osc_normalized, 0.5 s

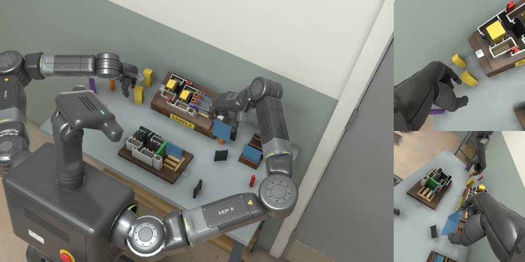R 519 -184 183, 0 0 -100, 0 100 0, 37, tips 15 10 124, 15 79 125, 6 45 63, -10 42 56, -22 42 51. L 540 185 103, -1 0 -100, -99 -17 1, 19, tips 15 -23 125, 15 -70 125, 6 -43 74, -10 -40 66, -21 -39 59. Base. Camera -345 -509 1277, 57 27 -78, 50 -86 7

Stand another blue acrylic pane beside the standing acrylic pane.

[-0.500, 0.541, -0.061, 0.002, -0.002, -0.007, 0.55, 0.000, 0.000, 0.000, 0.000, 0.000, 0.000, 0.000, 0.000, 0.000, 0.000, 0.000, 0.000, 0.000, 0.000, 0.000, 0.463, 0.543, -0.017, -0.001, -0.005, 0.187, 0.61, 0.000, 0.000, 0.000, 0.000, 0.000, 0.000, 0.000, 0.000, 0.000, 0.000, 0.000, 0.000, 0.000, 0.000, 0.000, 0.000, 0.000, 0.000]
